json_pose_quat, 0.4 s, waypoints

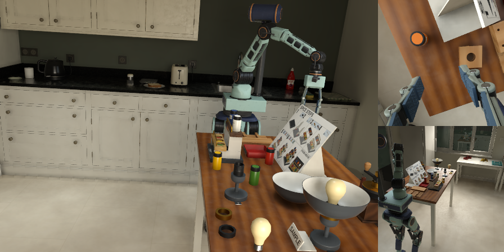R 482 310 229, 9 -2 -100, -10 -99 1, 64. Base. Camera 2252 -394 624, -96 2 -29, 1 100 6
{"arm": {"position": [0.482, 0.310, 0.229], "rotation": [0.007, 0.998, -0.051, 0.047], "gripper": 0.064}, "base": [0.000, 0.000, 0.000]}

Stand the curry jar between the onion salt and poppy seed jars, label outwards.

{"arm": {"position": [0.530, 0.353, 0.154], "rotation": [0.007, 0.959, -0.280, 0.045]}}
